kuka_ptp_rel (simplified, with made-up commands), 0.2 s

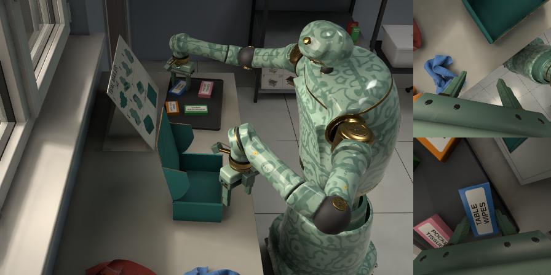R joints 59 51 -19 62 94 -126 -27, 557 -554 739, -1 0 -100, 86 -50 -1, 55. L joints 110 66 -78 122 144 -127 43, 456 298 919, 0 -1 -100, -85 -53 0, 69. Torso joints 173. Base. Camera 688 1274 1941, -11 -77 -63, -99 11 4

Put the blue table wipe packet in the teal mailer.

R: PTP_REL {A1 1.19, A2 0.61, A3 -0.33, A4 0.87, A5 2.16, A6 -2.60, A7 2.13}
R: GRIP(51.4)
L: PTP_REL {A1 -0.02, A2 0.05, A3 0.02, A4 0.01, A5 -0.02, A6 0.02, A7 -0.05}
